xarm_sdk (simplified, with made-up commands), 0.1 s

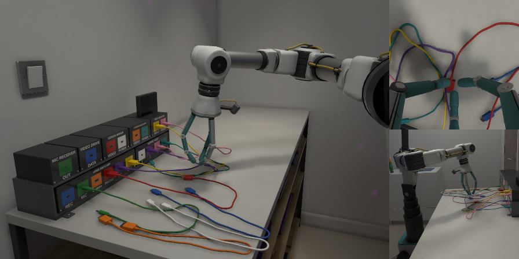R 526 -274 69, 16 -4 -99, 14 99 -2, 15, tips 0 -14 200, 11 7 199, -12 7 200. Base. Camera 199 549 393, 37 -89 -25, -93 -38 -1
arm.set_servo_cartesian([525.7, -273.7, 69.0, -178.8, 9.7, 172.1])
arm.set_gripper_position(71)
arm.move_thumb(0.0, -13.9, 199.6)
arm.move_index(11.4, 6.9, 199.3)
arm.move_middle(-11.9, 7.0, 199.5)
base.move(0.0, 0.0, 0.0)

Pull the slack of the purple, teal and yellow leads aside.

arm.set_servo_cartesian([593.4, -287.6, 69.6, -178.3, 10.6, 162.7])
arm.set_gripper_position(75)
arm.move_thumb(0.0, -14.1, 199.7)
arm.move_index(11.8, 7.3, 199.4)
arm.move_middle(-12.5, 7.4, 199.7)
base.move(0.1, 0.0, 0.0)
